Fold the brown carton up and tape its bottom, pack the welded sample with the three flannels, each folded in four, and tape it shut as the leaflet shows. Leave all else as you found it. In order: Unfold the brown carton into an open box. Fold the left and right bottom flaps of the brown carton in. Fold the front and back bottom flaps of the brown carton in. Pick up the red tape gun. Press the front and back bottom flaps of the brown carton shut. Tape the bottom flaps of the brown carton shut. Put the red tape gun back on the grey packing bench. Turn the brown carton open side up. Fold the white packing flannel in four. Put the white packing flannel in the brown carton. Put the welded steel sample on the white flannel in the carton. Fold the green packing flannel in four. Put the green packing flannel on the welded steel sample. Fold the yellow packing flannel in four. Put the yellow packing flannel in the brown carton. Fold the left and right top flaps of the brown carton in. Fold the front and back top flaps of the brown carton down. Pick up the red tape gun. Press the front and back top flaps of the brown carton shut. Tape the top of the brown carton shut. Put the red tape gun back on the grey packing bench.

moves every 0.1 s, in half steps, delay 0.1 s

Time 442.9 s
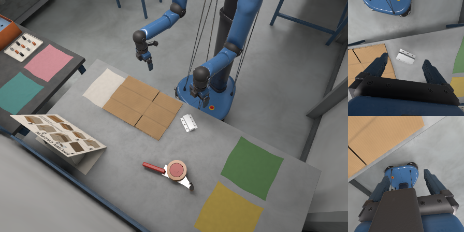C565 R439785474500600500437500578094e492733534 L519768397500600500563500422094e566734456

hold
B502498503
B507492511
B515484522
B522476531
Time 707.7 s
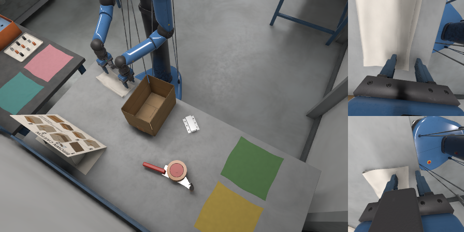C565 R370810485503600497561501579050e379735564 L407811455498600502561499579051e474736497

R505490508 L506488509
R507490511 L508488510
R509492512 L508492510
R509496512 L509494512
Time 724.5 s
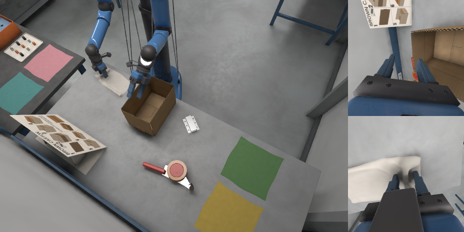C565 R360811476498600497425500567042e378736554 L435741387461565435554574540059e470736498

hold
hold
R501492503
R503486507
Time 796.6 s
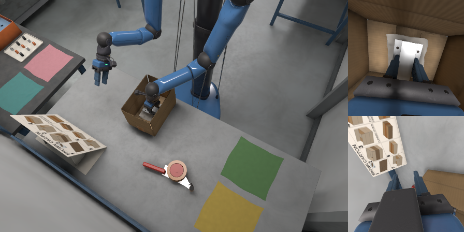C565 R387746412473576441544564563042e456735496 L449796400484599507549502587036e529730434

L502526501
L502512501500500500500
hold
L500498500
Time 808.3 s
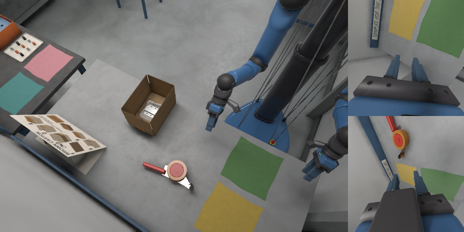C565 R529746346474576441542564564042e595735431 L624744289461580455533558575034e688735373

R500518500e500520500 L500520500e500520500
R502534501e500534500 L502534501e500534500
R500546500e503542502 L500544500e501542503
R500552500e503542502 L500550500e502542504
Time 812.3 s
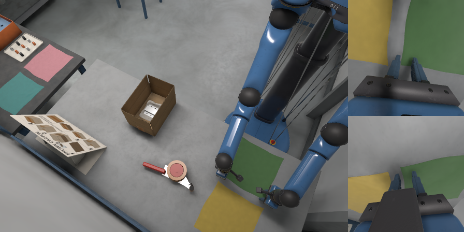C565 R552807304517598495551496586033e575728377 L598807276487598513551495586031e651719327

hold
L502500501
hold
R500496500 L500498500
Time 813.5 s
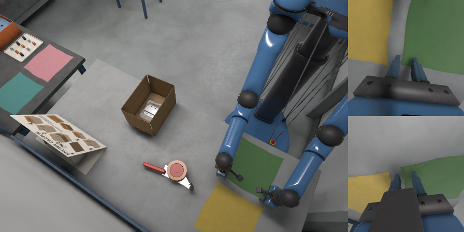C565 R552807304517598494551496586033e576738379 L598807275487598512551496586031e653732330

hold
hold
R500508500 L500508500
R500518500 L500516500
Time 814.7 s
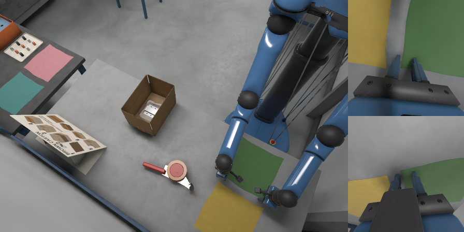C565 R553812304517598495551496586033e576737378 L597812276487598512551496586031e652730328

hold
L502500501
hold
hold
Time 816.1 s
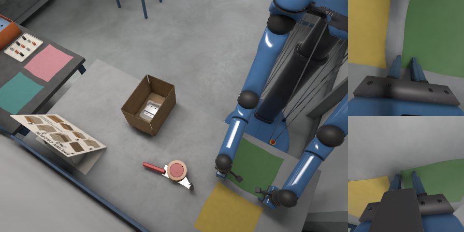C565 R553812304517598495551496586032e576737378 L598812276487598513551496586022e652730328

R506504509504500498500 L505506508
R504506505504500498495 L504506505503500499497
R502506504 L502506504
R502506504501500498494 L501506503501500498494
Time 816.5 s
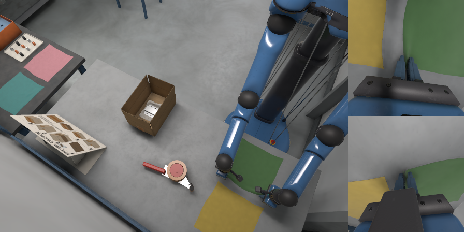C565 R554812305518598497551494586012e576737378 L599812277488598514551494586012e653731329

R503506502501500498494 L501506503501500498494
hold
R500506500
hold
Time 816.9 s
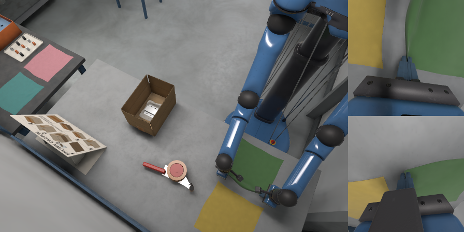C565 R554812306518598497551493586003e576737378 L599812278489598514551493586003e652730329

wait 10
L501508503
hold
L501506503
hold
hold
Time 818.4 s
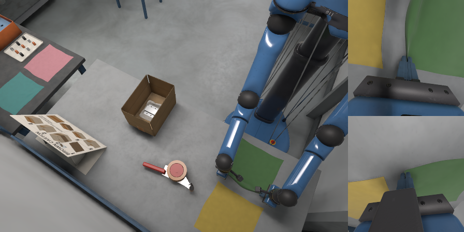C565 R554812306518598497551493586003e576737378 L599812278489598514551493586003e652730329

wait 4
L502508501
hold
hold
hold
L501506503
hold
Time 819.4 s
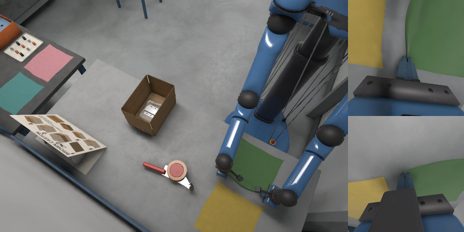C565 R554812306518598497551493586003e576737378 L599812278489598514551493586003e652730329

hold
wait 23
R502500504499500502500 L501502503499500502500
R503494507495500504500 L504496505496500502500
R505486508492498505500 L506488509494500506500
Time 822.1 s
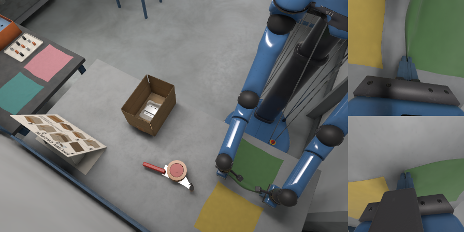C565 R554812306518598497551493586003e576738379 L599812278489598514551494586003e653732330

R509478512490500505500 L508478514491500506500
R513474517490502505500 L512474519490498505500
R513474520490502505500 L513474520490498505500
R513474520490500505500 L513474520491498506500
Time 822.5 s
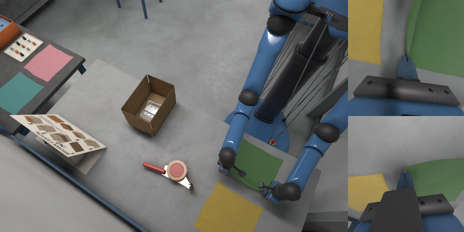C565 R556808309514599490552502586003e581747387 L600808280484598508551501586003e659744338

R514476523490500505500 L512474522491498506500
R514476523491502506500 L514474523490498505500
R513474520491504506500 L514474523490498505500
R515474521490502505500 L514474523491498506500
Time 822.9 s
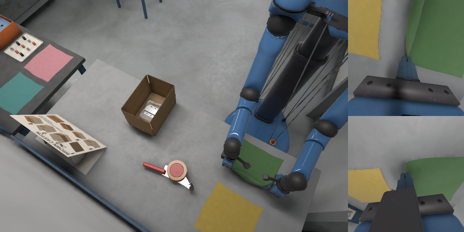C565 R559802313509598482552511585003e585755397 L603802285480598500549511586003e666753347

R514476523490502505500 L515476521491498506500
R514476523492502505500 L515476521490498505500
R514476523492502505500 L514476523490498505500
R514476523490502505500 L514476523491498506500
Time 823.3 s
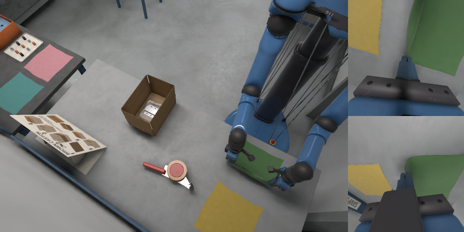C565 R562796318504597474553520582003e589760404 L607796290475596492547520586003e671758355

R514476523490502505500 L514474523491498506500
R515474521491502506500 L514474523490498505500
R515476521491502506500 L514476523490498505500
R514478523490502505500 L514478523491498506500
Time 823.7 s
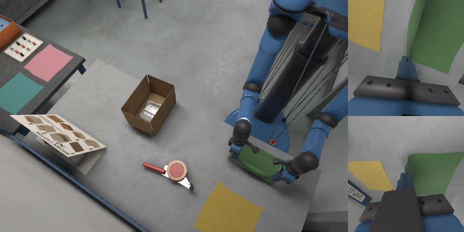C565 R565790323499594467553528580003e593763412 L610790295471594484545528585003e676762362

R515480526489502507500 L516482524490498505500
R516492527488502509500 L517492525487498506500
R516504527486502508500 L516502527488496509500
R516512524487502506500 L515512526488496509500
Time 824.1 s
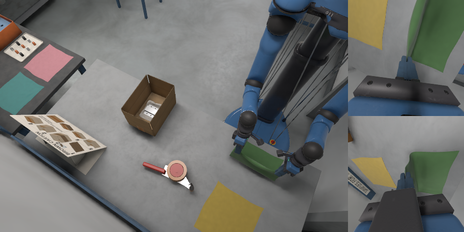C565 R568787329494591459553538576003e598766421 L613787300467591475542538583003e682765369

R514520523489502507500 L514520523486498508500
R514524523489502507500 L515524521489498507500
R515524521489502507500 L515524521489498507500
R513524520489504507500 L513524520489498507500
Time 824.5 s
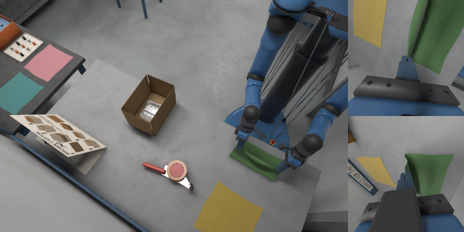C565 R572791334488586450552548571003e602768434 L617791306462586466537548579003e691768380

R512526519487504506500 L513526520489498507500
R512526519489502507500 L512526519489498507500
R512526519489502507500 L512528519489498507500
R512528519489502507500 L512528519490498505500
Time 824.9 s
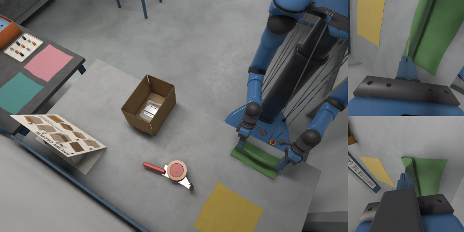C565 R574796338483581444551556566003e606768446 L619796310458581459534556576003e700769389

R513528520489502507500 L512528519490498505500
R513526520490502505500 L512526519489496507500
R512526519491502506500 L513526520491498506500
R510524518492502505500 L513522517492498505500
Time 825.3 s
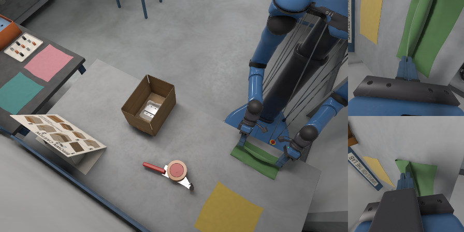C565 R577802343478575437548564559003e609767457 L622803314455575451529564571003e708768396

R509520515493500503500 L509520515492498505500
R507516511493500503500 L507516511495500504500
R505510508 L505510508496500502500
R502504504 L502504504
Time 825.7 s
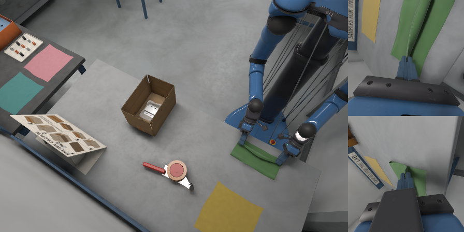C565 R579807346475570433547569555003e609766464 L624807318453570447526569568003e714766400

hold
hold
hold
R502496504 L504498505
R505494510 L507494511
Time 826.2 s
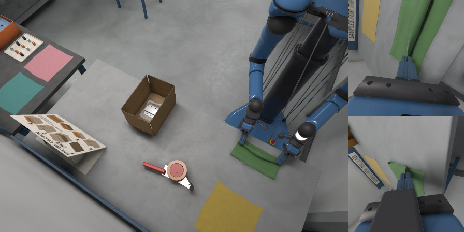C565 R580808347475570433547569555003e609765464 L625808318453570446526569567003e715766400

R507494511 L508494514
R505496510499500502500 L509494512
R503496507 L505496508
hold
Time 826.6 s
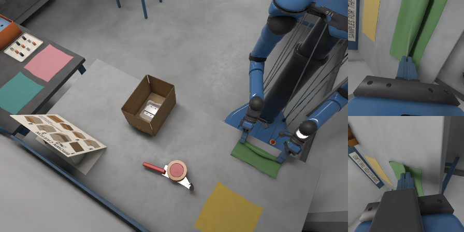C565 R581807349475570433546570555003e609765467 L626807321453570446526569567003e717765402

hold
hold
R502500501 L502498501
R502498504500500500509 L502498504500500500509
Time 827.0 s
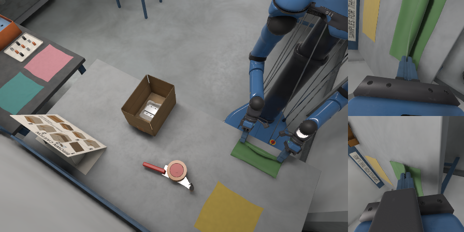C565 R581806349475570433546570555003e609764467 L626807321453570446526569567003e718765402

R502496504 L504498505
R502496504500500500513 L504498505500500500513
R501498506 L502498504
R501500506 L501496503
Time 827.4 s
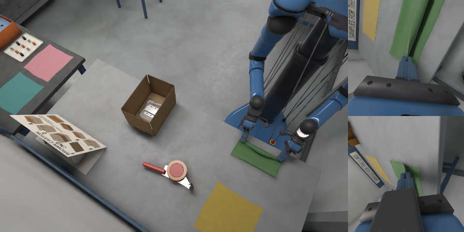C565 R581806349475569433546570555004e609764468 L627806322453570446526569567003e718765402

L501498503
hold
R501498498
hold
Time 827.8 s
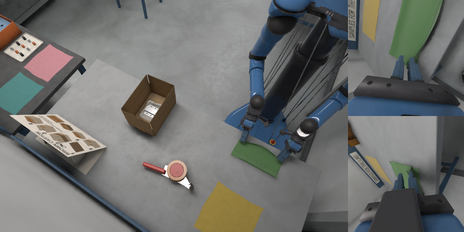C565 R582806350475570433546570555016e609764469 L627806323453570446526569567016e719765403

hold
hold
R503500507 L503498507
R508500514500500500504 L509498512500500500504
R512498522 L512498519
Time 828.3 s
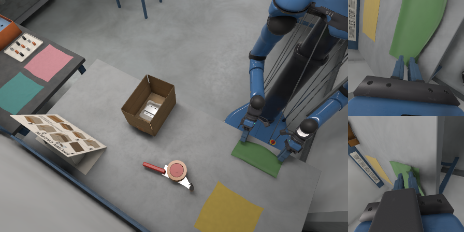C565 R582806351475570433546570555016e609764469 L628806323453570446526569567016e719765403

R516496524500500500509 L514496523500500500509
R514490523 L514490523
R512482519500500500503 L512484522500500500511
R508482514 L509484515
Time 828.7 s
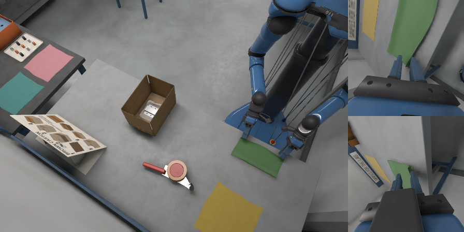C565 R585805356475570433546570555025e608762474 L630805328453570446526569567025e724763405

R505488510 L506486509
R504494505
L499498502
hold
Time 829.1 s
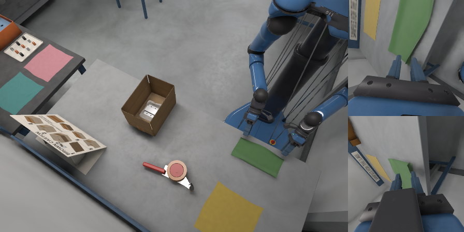C565 R586802358474570433546570555028e608761477 L632802330453570446526569567028e727762406

L500500500
L500498500
R499498502501498503500 L495494497503500499500
R497498501504492505500 L487490494505500496503
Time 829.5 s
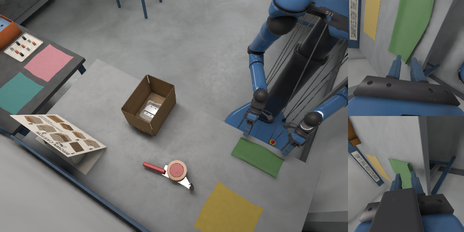C565 R586802358474570433546570555028e608761477 L632802330453570446526569567028e727762405

R494498501508486510500 L477486491510500492500
R494498501509482515500 L470480488514502490504
R494498501511478516500 L465474485515504488500
R493496500513476517500 L460470485517504487500
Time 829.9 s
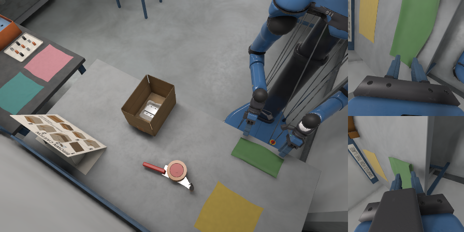C565 R585801358476571434533570564028e609761476 L626798328457577453531562572032e719765401

R492496502512476519500 L456472484518502486500
R492496502512476519503 L452478487518502486500
R493496503513474520500 L449488492518502486500
R492496502513474520500 L447496495518502486503
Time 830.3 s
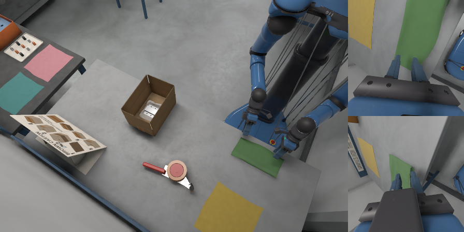C565 R584800359478574437509566574028e610762475 L616792325465587465538548579032e701769389

R492496502512474519500 L444500499518504486500
R492496502512476519500 L443502500518504486500
R493498503513476520500 L446502500518502486500
R493498503513474520500 L446502500517502487500
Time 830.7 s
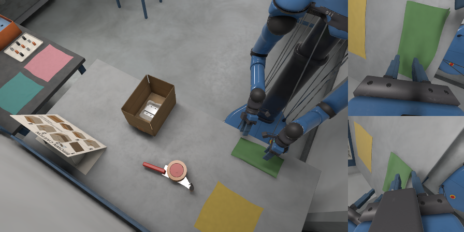C565 R582800359478577440484558580031e612763473 L604793324475594478544531584035e684767378

R493496500512474519500 L443502500517502487500
R493496500512476519500 L445502501517502487500
R493498496513476520500 L445502501516502486500
R495502492513474520500 L444504503515504488500
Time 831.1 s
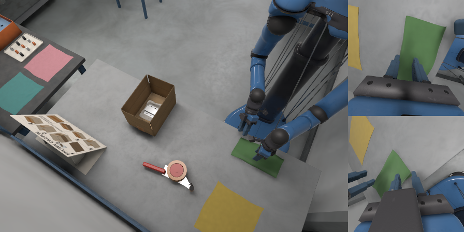C565 R580799359478579443460546579031e612763470 L591794324485598491548515586035e668761369

R497504489513474520500 L445508508514504490500
R498506487512476519500 L448512515514502490500
R501508484512476519500 L449516518511500493500
R502508482513474520500 L451518522509500494500
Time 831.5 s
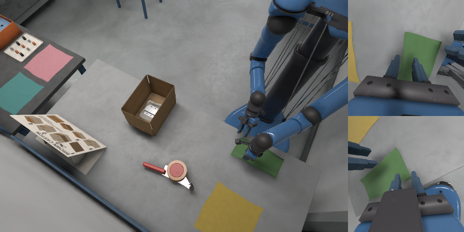C565 R580800357476581446439530573031e610765466 L579796327494600502551501586035e654753363

R500508481513474520500 L452520524509502494500
R500508481512476519500 L453522523508502495500
R501510484511478516500 L464526520507500497500
R501510487510482514500 L476528516504500498500
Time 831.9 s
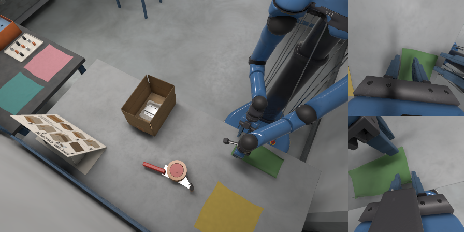C565 R580802353474582449424515563031e608766461 L570800331498600508551494586035e643745361

R503514492506490509500 L486524510
R501518498 L495518504
R500512500 L499510502
hold
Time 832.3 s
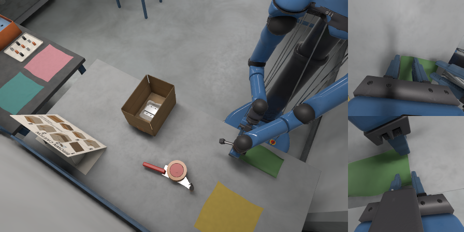C565 R580806351473583451418507557031e607767458 L566806334500600510551492586035e639741360

L500500500
hold
R500502500
R499508502 L502508501
R498514503 L502518501
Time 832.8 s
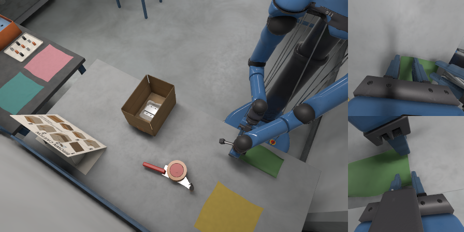C565 R580806351473583451418507557031e607767458 L566807334499600510551492586035e639741361

R498516503 L500522500
R497516501 L500520500
L500512500
R500502500
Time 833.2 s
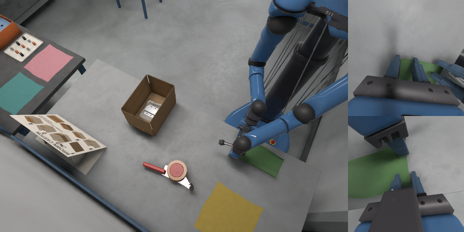C565 R579810351473583451418507557031e608767459 L566811334500600510551492586035e639741360

hold
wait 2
L500500500
R500500500 L500502500
R500502500 L500504500
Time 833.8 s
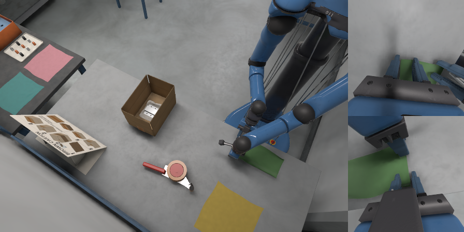C565 R579810351473583451418507557031e608767459 L566812334499600510551492586035e639741360

L500506500
R500500500500500500495 L501506503500500500493
R501500498 L502506504
R503502495498500499490 L503504507503500499487
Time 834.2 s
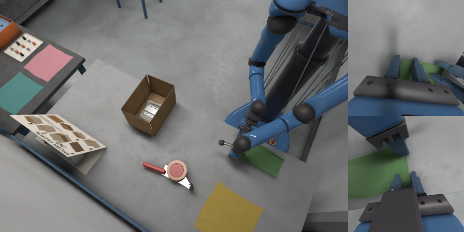C565 R579810351473583451418507557031e608767459 L566812334499600509551492586035e638741360

R503500495 L505504508
R504500498499498497494 L506504509504500498490
R504500498 L506504509
R504502498499500497497 L505504508504500498496
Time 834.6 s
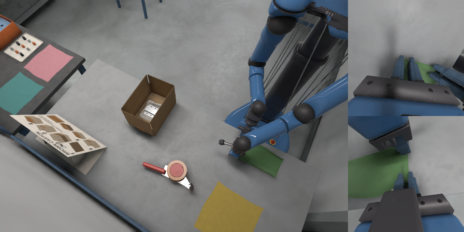C565 R580810350474583450418509556015e607767459 L567812335500599511551491586016e639741361

R505502496498500496500 L505504508
R502502497498500496494 L504504505504500498494
R501502498498500499494 L504504505504500498494
R500504500500500500495
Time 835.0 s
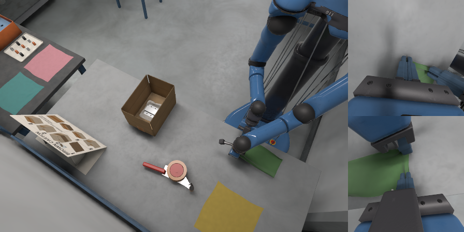C565 R581810350476582449418511556004e608767458 L567812336501599513551488585004e639741361

L500506500500500500500
R498504499
hold
L501504498
hold
L500506500
hold
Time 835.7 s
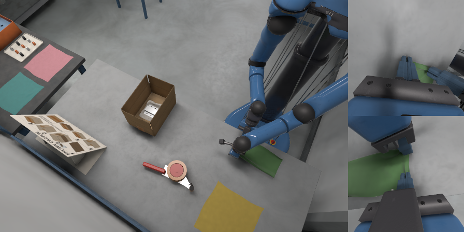C565 R581810349476582448418511556002e608767458 L567812336502599513551488585004e639741360

R498506499
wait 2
R500504500
hold
R498506499
hold
L501504498
R497504501
L500506500
hold
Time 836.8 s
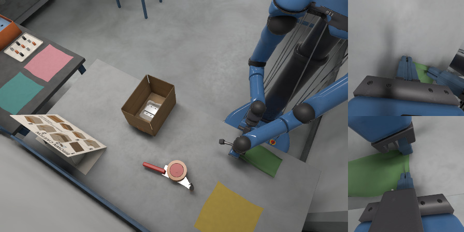C565 R581810349476582448418511556002e608767458 L567812336502599513551488585004e638741360

hold
R498506499
hold
R500504500 L501506498
hold
hold
R498506499
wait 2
R500504500 L501504498
hold
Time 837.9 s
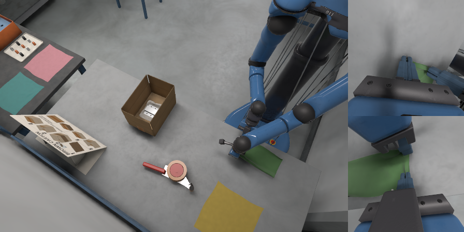C565 R581810349476582448418511556002e608767458 L567812336501599513551488585004e638741360

R498506499 L500506500
hold
R500504500
hold
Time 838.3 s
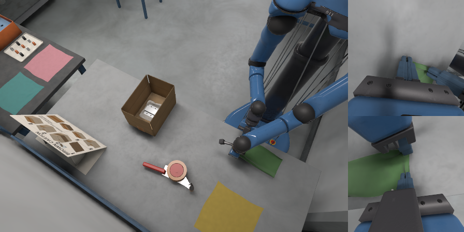C565 R581810349476582448418511556002e608767458 L567812336501599513551488585004e638741360

L501504498
R498506499
L501506498
R499504502
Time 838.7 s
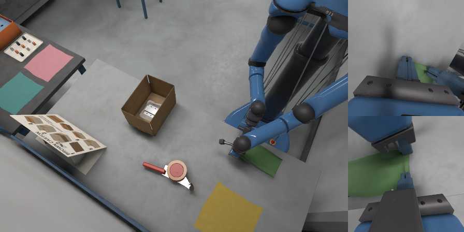C565 R581810349476582448418511556002e608767458 L567812336502599513551488585004e639741360

hold
R498506499
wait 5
R500504500
hold
hold
